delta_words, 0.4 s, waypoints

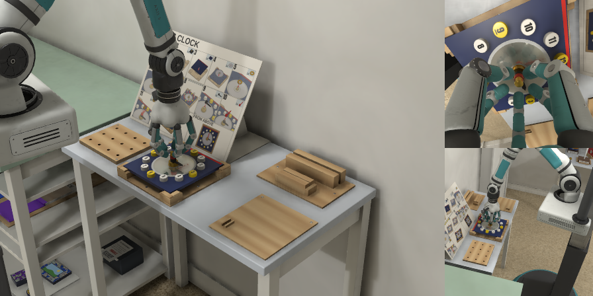R -143 845 1479, 0 100 0, 88 0 -48, 30, tips 0 -25 144, 23 -8 144, 13 19 144, -13 17 142, -23 -7 144. Base. Camera 923, -1 49 87, 100 1 0

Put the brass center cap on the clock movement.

R right 4 up 37 near 6 tipaway 0 open 38t500482503i518495503m512516503r488518505l482493503 B500500500
